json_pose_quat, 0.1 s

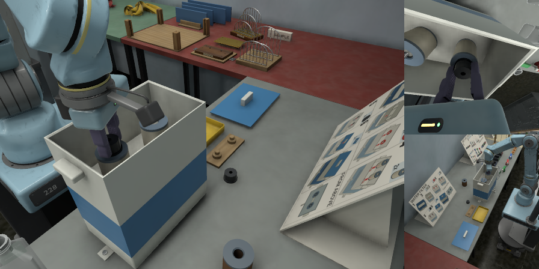R 433 -4 232, 0 0 -100, 49 -87 0, 29. Camera 756 -163 516, -50 60 -63, 78 63 -2
{"arm": {"position": [0.433, -0.004, 0.232], "rotation": [0.000, 0.968, 0.251, -0.002], "gripper": 0.029}}

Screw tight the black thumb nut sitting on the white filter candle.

{"arm": {"position": [0.432, -0.005, 0.231], "rotation": [0.000, 0.977, 0.213, -0.002], "gripper": 0.019}}
